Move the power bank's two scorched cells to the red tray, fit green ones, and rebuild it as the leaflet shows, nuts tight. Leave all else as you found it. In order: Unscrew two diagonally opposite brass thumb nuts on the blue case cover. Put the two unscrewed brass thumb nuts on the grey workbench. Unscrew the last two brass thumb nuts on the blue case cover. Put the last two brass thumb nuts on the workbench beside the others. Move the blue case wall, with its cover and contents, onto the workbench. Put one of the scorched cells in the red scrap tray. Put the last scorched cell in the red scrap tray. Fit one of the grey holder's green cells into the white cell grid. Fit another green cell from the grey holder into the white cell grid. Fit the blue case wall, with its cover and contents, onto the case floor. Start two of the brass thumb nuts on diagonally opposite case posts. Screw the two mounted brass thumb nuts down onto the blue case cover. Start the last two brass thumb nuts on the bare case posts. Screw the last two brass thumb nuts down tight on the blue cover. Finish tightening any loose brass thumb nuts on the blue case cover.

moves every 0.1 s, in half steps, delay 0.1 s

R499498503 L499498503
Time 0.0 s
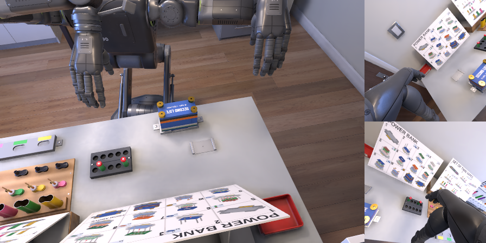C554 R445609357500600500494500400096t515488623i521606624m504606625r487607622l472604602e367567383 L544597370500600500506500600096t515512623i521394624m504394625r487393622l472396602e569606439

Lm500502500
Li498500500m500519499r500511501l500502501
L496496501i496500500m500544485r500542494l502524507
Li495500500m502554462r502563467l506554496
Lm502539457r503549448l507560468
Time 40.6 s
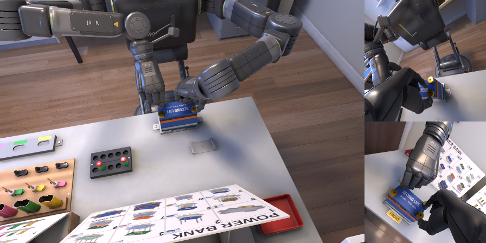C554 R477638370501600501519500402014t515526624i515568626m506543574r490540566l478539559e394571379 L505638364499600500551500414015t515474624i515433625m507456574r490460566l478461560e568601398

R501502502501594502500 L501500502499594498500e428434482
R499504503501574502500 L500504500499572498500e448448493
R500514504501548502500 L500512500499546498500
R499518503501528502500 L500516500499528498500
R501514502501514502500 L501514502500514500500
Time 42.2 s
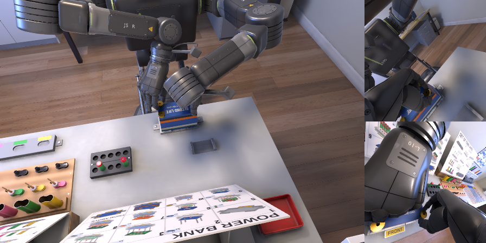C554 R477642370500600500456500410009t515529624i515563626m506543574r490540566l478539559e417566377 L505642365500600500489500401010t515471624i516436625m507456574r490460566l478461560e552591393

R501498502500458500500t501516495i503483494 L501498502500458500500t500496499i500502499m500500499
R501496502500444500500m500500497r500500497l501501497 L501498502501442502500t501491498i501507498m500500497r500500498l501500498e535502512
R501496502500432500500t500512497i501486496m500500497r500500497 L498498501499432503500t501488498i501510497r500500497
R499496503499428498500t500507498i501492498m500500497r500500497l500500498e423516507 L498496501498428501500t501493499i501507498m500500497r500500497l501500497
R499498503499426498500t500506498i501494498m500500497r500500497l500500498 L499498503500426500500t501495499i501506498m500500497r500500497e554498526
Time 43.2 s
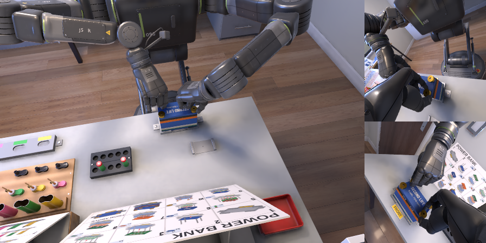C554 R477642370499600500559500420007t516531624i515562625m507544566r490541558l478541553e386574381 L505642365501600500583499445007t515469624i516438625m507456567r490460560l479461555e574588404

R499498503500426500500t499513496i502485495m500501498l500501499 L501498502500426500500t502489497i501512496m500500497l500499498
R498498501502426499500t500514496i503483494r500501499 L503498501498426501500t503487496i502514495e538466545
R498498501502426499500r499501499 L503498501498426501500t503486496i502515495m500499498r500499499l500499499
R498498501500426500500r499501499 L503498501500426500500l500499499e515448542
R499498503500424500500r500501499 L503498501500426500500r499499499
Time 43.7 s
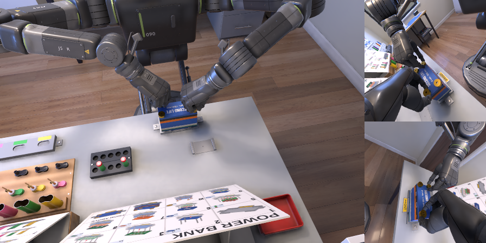C554 R477642370500600500597500474006t516532624i516562625m507545563r490542556l478542551e376582383 L505642365500600500600500509006t515468624i516438625m507456563r490459557l478459552e585581416

R499498503502424499500 L501498502497426499500r499499499e478410537
R499498503503426501500 L501498502497428499500
R499498503501436502500t499511497i502486495 L501498502499438498500e427388527
R500498504500450500500t499506498i501491497m500501500 L501498502500450500500
R499498503500456500500t499504499i501492498e530512484 L503498503500454500500t501490497i502513496e401406521
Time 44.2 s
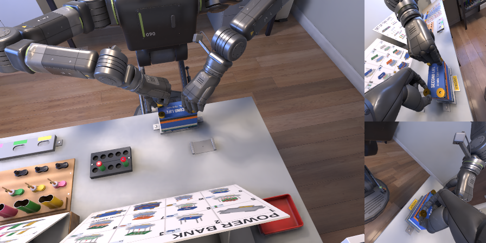C554 R477642370500600500593500537007t516531624i516562625m507545563r490543556l478542551e381593377 L504642364500600500575500566006t515468624i515438625m507455563r490458556l478458551e576558424

R499498503500456500500 L503498503500456500500t501495499i501508498r500499499e418432516
R501498502501458502500m500500501r500500501 L503498503501458497500t501496499r500499500e443462508
R501498502501460502500 L503500503501458497500t501494498i502509497e476490499
R501498502500458500500 L503498501500456500500t501491497i502512496e501506491
R501498502500448500500 L501500502498446501500t501489497i502514496e515522479
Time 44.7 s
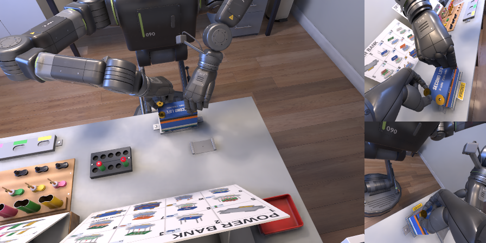C554 R477642370500600500572500570008t515531624i516562626m507545563r490543556l478542551e389596373 L505642365501600500544500590007t516468624i516437625m507455563r490457556l478458551e559543428

R501498502498436501500 L501498502498434501500t501487496i502515495e515530468
R501500502498428501500 L503498501500426500500i502516495e503534460
R501498502501428502500 L503498501500426500500e492534454
R501498502501440502500t500506498 L501498502500440500500t501486496i502515495e487530458
R501498502500454500500t500508498i501490497 L501498504500454500500e488526466
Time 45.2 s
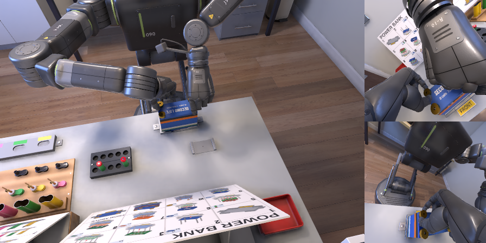C554 R477642370500600500522500597008t515530624i516562626m507545563r490543557l478542551e403598369 L505642364500600500488500599007t516469624i516439625m507455563r490457556l478458551e561550420

R501498502498474501500t500505499i501493498 L501498504499474498500t501488497i502512496
Lt500490497i501510496
L501498504502498499500t501488497i502512496
R501498502500500500500 Lt501486496i502514495
Lt501486495
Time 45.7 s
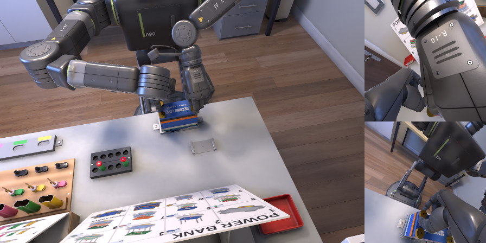C554 R477642370500600500501500600008t515530624i516562626m507545563r490543557l478542551e409598368 L505642364500600499466501594007t516469624i515438625m507455563r490457556l478458551e559553415

Rt500504499i501494498 Lt501489496i502512496
Rt500502499i500498499 L501496504t500496499i501505499
R501494502t500499500i500501500 L501494502500502500500t500501500i500499500
R501488502500506500500t500499500i500501500 L501488502500506500500t500501500i500499500
R501482502500514500500t500498500i500501500 L501482502500514500500t500502500i500498500
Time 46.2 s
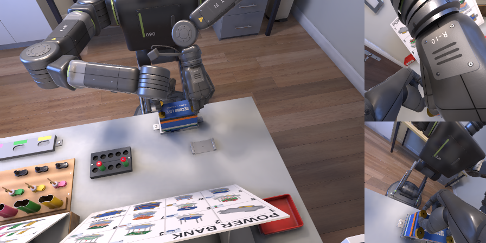C554 R477642370500600500501500600009t516530624i515563626m507545564r490543557l478542551e409598368 L505642365500600500466500594008t516470624i516437625m507455563r490457556l478458551e559553416

R499482503500536500500t500497500i500502500 L501480502500538500500t500502500i500498500
R499484503500560500500t500497500i500504500e448490510 L499484503500562500500t500503500i500498500m500500502r500501501l500501501
R499488503500578500500m500500502r500498504l500500503e431486517 L499488503500578500500i500498500m500501506r500500503l500500503
R499492503500586500500m500498507r500499504l501498505e425486522 L499492503500586500500i499498500m500502507r500501504l500501504
R499494503500586500500m499498508r500499503l501498506e424488526 L501494502500588500500t499501500m499501507r500501503l501503504
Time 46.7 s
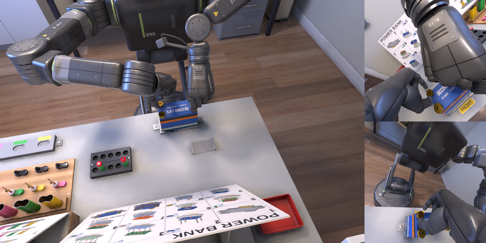C554 R477638370500600500540500592015t515526624i516567626m507545564r490542558l478542552e399595370 L505638365501600500506500600013t516473624i516434625m507456565r490458557l478459552e571556421

R498498501499582498500m499499507r500498504 L501498502501582502500m499500505r500503504l501502504
R500496500499576498500m500499503 L500496500499576503500r500502504l501501504e558574500
R499498503500574500500i499500500m500500502r500499503l500500502e449476529 L498498501499574503500m500500502e561608486
R501498502500576500500 L503498501500576500500m500500502r500500502e548624474
R501496502499578498500m500501501r500501502l500499501 L503498501500580500500r500500502e528624467
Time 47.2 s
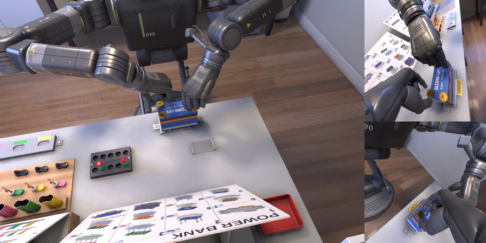C554 R477638370499600500591501542014t515526624i515568626m506543573r490539564l479540558e382591377 L504638365500600500571500570014t515474624i515432625m506457573r490460564l479461559e587573423

R499498503499578498500e475440534 L501500502500580500500e503608460
R497496503500578500500 L501498502500578500500
R499498503500576500500 L499498503500578500500
R501498504500576500500 L498498501500576500500
R501498502500576500500 L498500501500576500500
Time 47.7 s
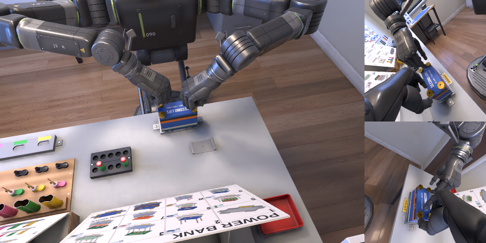C554 R477638370499600500596500473015t515526624i515568626m506543574r490540566l478539559e377576385 L505638365500600500600500507014t515474624i515432625m506457574r490460566l479461559e587596414

R501498502499578498500e529486491 L499500503500578500500e450514456
R499498503499582498500e540502477 L499500503499580498500
R501498502500592500500 L500498500497590499500
R501498502500602500500 L500498500499602498500e418502447
R503496501500610500500 L501498502500610500500e412486452
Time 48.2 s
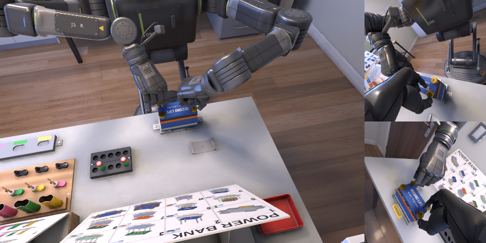C554 R477638370500600500553500415015t515526624i515568626m506543574r490540566l478539559e387570383 L505638365500600500579500439014t515474624i515432625m506457574r490460566l479461559e574601402

R501496502501614502500 L499498503499612498500e412452464
R499500503499602503500 L499500503499600498500e421436476
R500504504499584503500 L499502503499582496500e436440487
R500510504501558502500 L501510502499556498500e461466494
R501514502501536502500 L500514500499536498500e474490493
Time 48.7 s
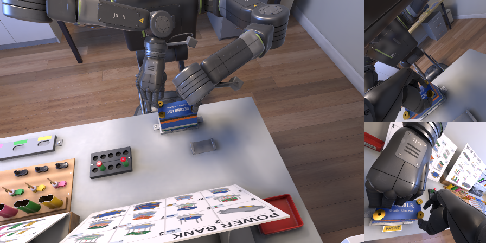C554 R477638370500600500466500406015t515526624i515568626m506543574r490540566l478539559e414561381 L505639365500600500500500400014t515474624i515432625m506457574r490460566l479461559e554590393

R501516502500520500500 L500514500500518500500
R501514502500510500500 L501512502500508500500
L501506502
R499500503 L499502503499502498500
hold
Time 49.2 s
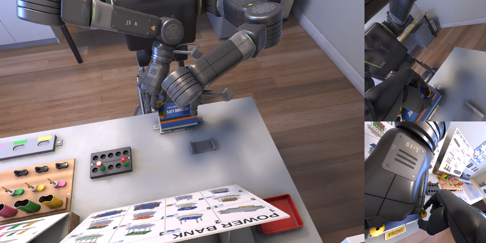C554 R477642370500600500449500414015t515526624i515568626m506543574r490540566l478539559e420563380 L505642365500600500482500402014t515474624i515432625m506457574r490460566l479461559e551590393

hold
R500498500500496500500t499501501i500497500 L501498502498496501500t500499500i500502500
R500498500500494500500t500504501i501494500 L500498500498494501500t500496500i500504500
R500498500500494500500t500505500i501494500 L501496502500492500500i500504500
R499498503500492500500t500506500i501494500 L499496503500492500500i500505500
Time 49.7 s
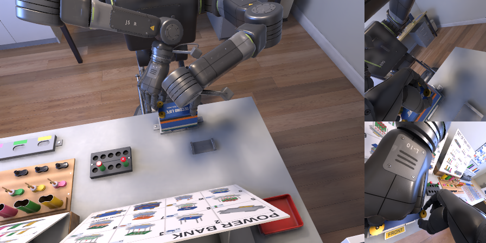C554 R477642370500600500451500413012t515527625i515565626m506543574r490540566l478539559e419563380 L505642364500600499484499401012t515473624i515434625m506457574r490460566l479461559e551590393

R499498503500490500500i500499500 L499498503500490500500t500497500i500505500
R501498502500484500500t500507498i501492498 L499498503500486500500t500501500i500501500
R501500502500472500500t501513496i502486495m500500497r500500497l501501498 L500498500501472502500t501494499i501507498m500500499r500499499l500500499
R499500503500458500500t501517494i503481493 L500498500501458502500t501487496i502513495m500500497r500500497l500500498e523500508
R499498503500444500500m500500497r500500497l501500497 L499498503500442500500t502484495i503516494l501500497
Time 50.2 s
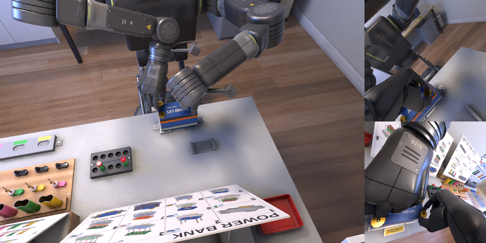C554 R477642370500600500464500407007t516531625i516563626m506544573r490540565l479539559e416563379 L505642365500600500498500400009t515471624i515437626m506457574r490460565l479461559e553591393

R499498503500432500500m500500497r500500497l500500498 L499498503498432501500m500500497r500500497
R499498503499426498500m500500497l500500498e422518505 L499498503498426501500t502484495i503516494m500500497r500500497l501499497e555498523
R499498503499426498500m500500497r500500497l500500498 L501498502500426500500i502516495m500500497r500500497
R499498503500426500500 L501496502500426500500m500500497r500500497l500500498e556494531
R499498503500426500500m500500497r499500497l500501498 L501498502501426502500m500500497r500499497l500500498
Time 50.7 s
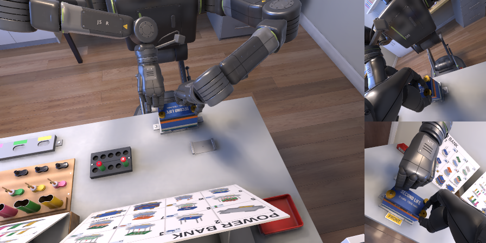C554 R477642370500600500523500403006t515532624i516562626m507544568r491540560l479540555e398566380 L505642365501600500555499416007t515469624i517438625m506457569r490460561l479460555e565590398

R499498503500426500500 L501498502499426503500e557490540
R499498503500426500500m500500497r500501498l500501498 L501498502498426501500m500500497r500499498l500499498
R499498503502426499500e448526515 L501498502500426500500e548478543
R499498503502426499500 L501498502500426500500
R499498503502426499500m500501498r499501499l500501499 L501498502498426501500m500499498r499499499l500499499
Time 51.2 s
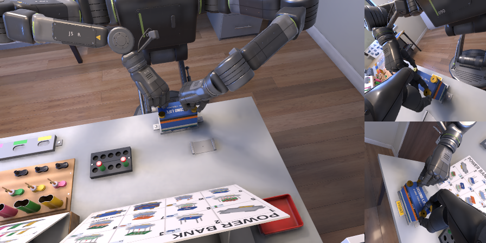C554 R477642370499600500579500438006t515532624i516562626m507544564r490541557l478541552e381574383 L505642365500600500595500469007t515469624i516438625m506457565r490459557l478460552e579586409

R501498502502426499500 L501498502498426501500e527462545
R500498500502424499500 L501498502500426500500
R498498501500424500500t502516495r500502499 L501498502500426500500t503484495m500499500r500498499e495430536
R498498501500424500500 L501498502500424500500
R499498503500426500500 L499498503500426500500
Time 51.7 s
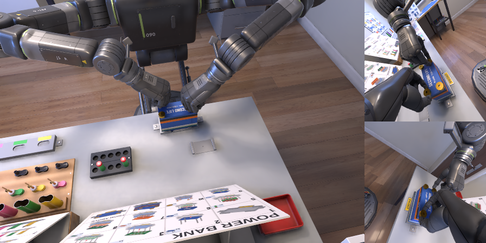C554 R477642370500600500600500501007t515532624i516562626m507545562r490542556l478542551e377585381 L505642365500600500594500535007t515469624i516438625m506455563r490458556l478459551e585575420

R499498503502438499500 L499500503500440500500e428392525
R499498503500450500500 L499498503499452498500
R499498503500456500500e530512484 L501498502499456498500e402408520
R499498503500458500500 L501498502500456500500e420436515
R501498502500460500500 L501498502500458500500e445464507
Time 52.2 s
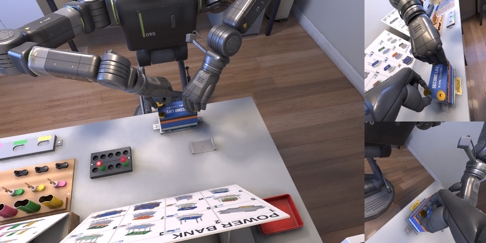C554 R477642370500600500586500552007t515532624i516562625m507545562r490543556l478542551e384593376 L505642365500600500563500577007t516469624i516438625m506455563r490457556l478459551e566548427

R501498502500460500500 L501500502500458500500e472486500
R501498502498458501500 L501498502500458500500e497504493
R501498502498448501500 L501498502500448500500e514520481
R501498502498436501500t504516495 L501498502500434500500e515530468
R501498502501428502500 L501498502500426500500e503532460
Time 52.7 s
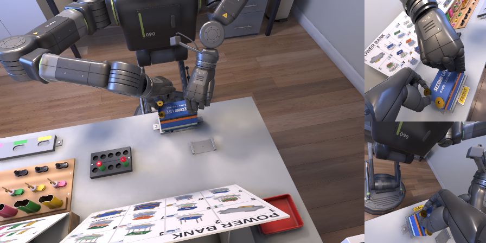C554 R477642370500600500559500581007t515532624i516562625m507545562r490543556l478542551e393595372 L505642365500600500528500596007t516469624i516438625m506455563r490457556l478459551e561545427

R501498502501428502500 L501498502500426500500e492534454
R499498503500438500500 L501498502500438500500e487530458
R499498503500452500500 L499498503499452498500e486524465
R499498503498472501500 L499498503499472498500t501489497i501512496
Lt500494499i500507498
